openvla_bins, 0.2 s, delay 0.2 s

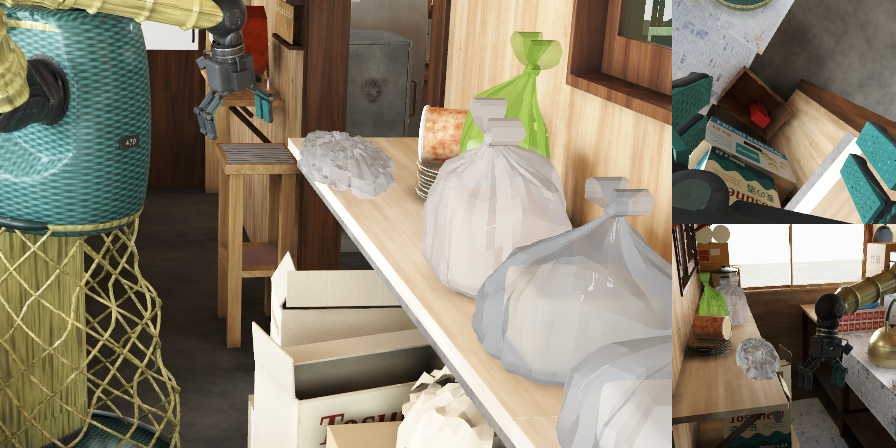R -194 -190 2159, 7 88 47, 84 -31 45, 112. Camera 1580, 4 -96 -28

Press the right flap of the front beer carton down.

126 142 108 140 154 132 255
